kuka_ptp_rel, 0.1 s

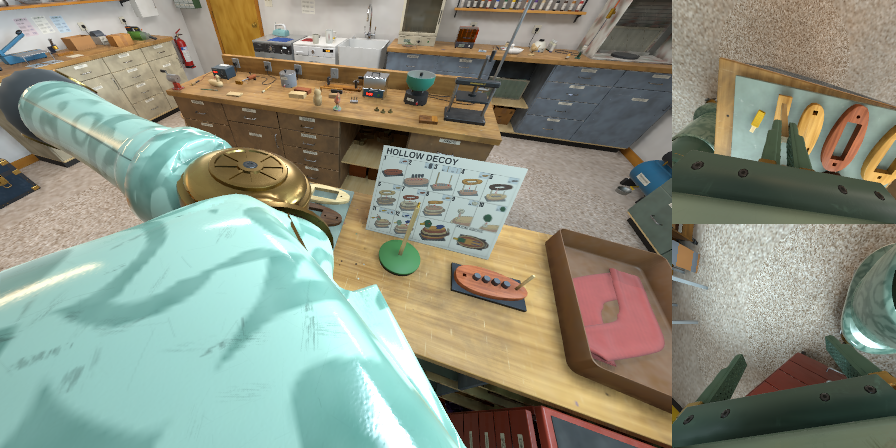R joints -39 0 8 104 19 -100 36, 16 -340 734, -37 -26 -89, 9 94 -31, 110. L joints 78 135 -132 71 140 -55 75, -157 703 972, 0 0 -100, 61 79 0, 9. Torso joints 449. Base. Head 69 48. Camera 61 74 1484, 24 62 -75, 93 -36 0

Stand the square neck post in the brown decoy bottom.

L: PTP_REL {A1 -1.58, A2 0.54, A3 1.37, A4 1.13, A5 0.31, A6 -0.37, A7 0.41}
L: GRIP(0.0)
